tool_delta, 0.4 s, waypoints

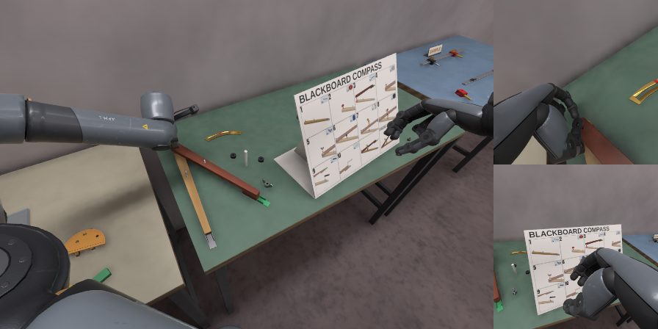R 315 325 355, -50 87 5, 8 -1 100, 35, tips 16 21 124, 26 72 125, 6 72 125, -13 40 67. L -242 523 558, 8 100 -1, 55 -5 -83, 5, tips 17 -29 108, 25 -59 108, 6 -44 69, -13 -41 61. Base. Head 19 49. Camera 569, 0 75 66, 100 0 0

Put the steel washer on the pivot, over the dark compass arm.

R500500500500500500501t500499500i500500500r500500499 L499500508500500500497t501498499i500502499m500500500r500501501 B500500500
